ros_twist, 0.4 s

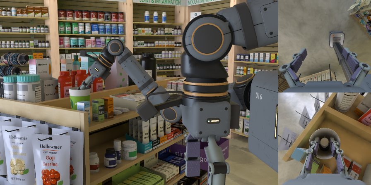R 658 -480 319, 64 -11 -76, -17 -98 0, 34. L 402 337 284, 0 0 -100, 0 -100 0, 106. Camera 539 775 506, -9 -98 -15, -100 9 0

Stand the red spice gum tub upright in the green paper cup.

right_twist: {linear: {x: 0.000, y: 0.001, z: 0.016}, angular: {x: 0.00, y: 0.00, z: 0.00}}
right_gripper: {position: 0.035}
left_twist: {linear: {x: 0.000, y: 0.000, z: 0.000}, angular: {x: 0.00, y: 0.00, z: 0.00}}
left_gripper: {position: 0.106}
